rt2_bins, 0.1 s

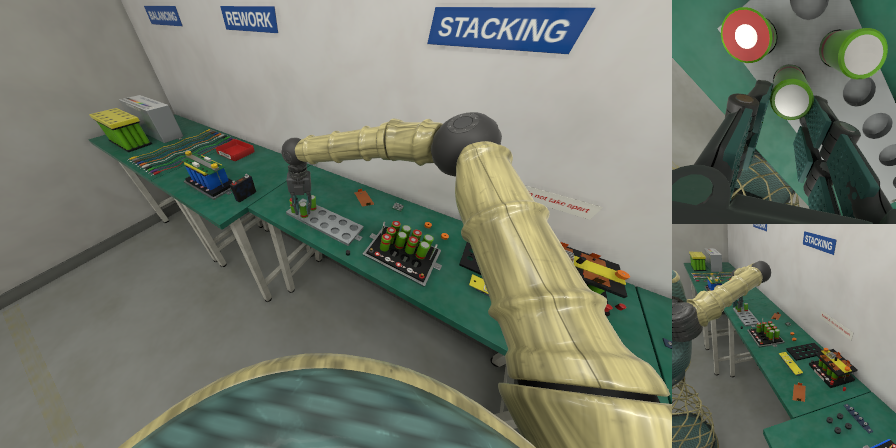R 776 254 76, 0 0 -100, 24 -97 0, 31. Camera 131 13 644, 70 12 -70, 17 -99 0

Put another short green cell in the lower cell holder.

0 128 128 131 128 128 128 204
